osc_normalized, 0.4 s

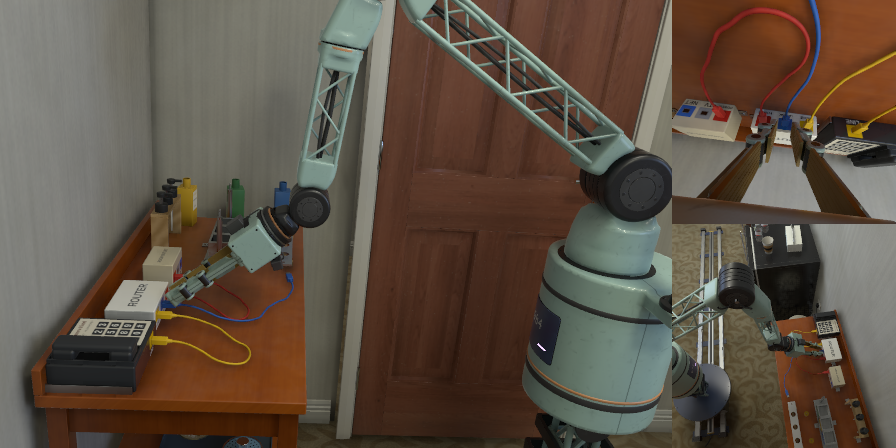R 936 -26 66, 78 -1 -63, 1 100 0, 28. Camera 716 1161 652, -8 -94 -33, -100 6 8

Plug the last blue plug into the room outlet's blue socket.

[-0.336, -0.213, 0.171, 0.006, -0.005, -0.417, 0.68]
